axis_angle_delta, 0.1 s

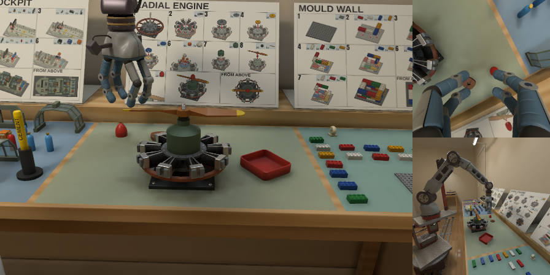R 705 417 111, 0 0 -100, -35 94 0, 42, tips 19 -29 146, 18 29 147, -18 29 147, -18 -29 146. Base. Camera 390 -319 355, 55 74 -40, 81 -59 2

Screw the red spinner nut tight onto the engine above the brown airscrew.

position: -0.3 3.6 -1.7; rotation: 0.07 0.01 1.00 9.5; gripper: 4.2; thumb: 0.0 0.0 0.0; index: 0.0 0.0 0.0; middle: 0.0 0.0 0.0; ring: 0.0 0.0 0.0
base: 0.0 0.0 0.0
